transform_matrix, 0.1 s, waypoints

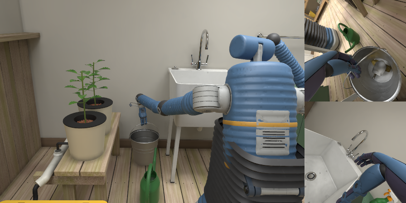R 676 -178 1019, 35 19 -92, 80 44 40, 116, tips 15 -27 139, 23 111 142, 6 111 142, -11 112 137. L 935 559 378, 27 -9 -96, 95 20 25, 0, tips 18 -52 142, 23 -60 140, 7 -42 142, -11 -50 137. Camera -955 563 1244, 94 -4 -33, -3 -100 3
right matrix: -0.481 0.804 0.349 0.676 0.877 0.440 0.195 -0.178 0.003 0.400 -0.917 1.019; gripper: 0.116; thumb: 0.015 -0.027 0.139; index: 0.023 0.111 0.142; middle: 0.006 0.111 0.142; ring: -0.011 0.112 0.137
left matrix: -0.167 0.949 0.268 0.935 0.977 0.197 -0.088 0.559 -0.136 0.247 -0.959 0.378; gripper: 0.000; thumb: 0.018 -0.052 0.142; index: 0.023 -0.060 0.140; middle: 0.007 -0.042 0.142; ring: -0.011 -0.050 0.137

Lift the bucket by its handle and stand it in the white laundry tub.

right matrix: -0.480 0.805 0.348 0.675 0.877 0.441 0.190 -0.179 -0.001 0.396 -0.918 1.019
left matrix: -0.103 0.957 0.270 0.933 0.984 0.139 -0.115 0.559 -0.148 0.253 -0.956 0.402; thumb: 0.019 -0.089 0.127; index: 0.021 -0.043 0.134; middle: 0.005 -0.030 0.135; ring: -0.010 -0.046 0.136
